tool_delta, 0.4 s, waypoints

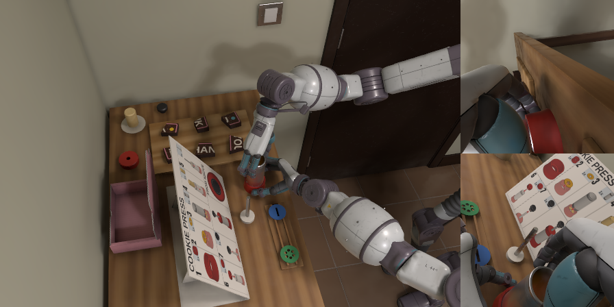R 84 1027 740, 1 100 2, -55 2 -84, 67, tips 21 14 153, 30 102 155, 6 102 154. L 86 1134 743, -86 50 6, -7 0 -100, 63, tips 22 -16 153, 29 -99 155, 5 -99 155. Base. Camera 2022, 0 80 60, 100 0 0

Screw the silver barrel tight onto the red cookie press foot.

R503499499500499411495t500504500i500496500m500497500 L500500500500500500485t502473496i500517498m500511498 B500500500
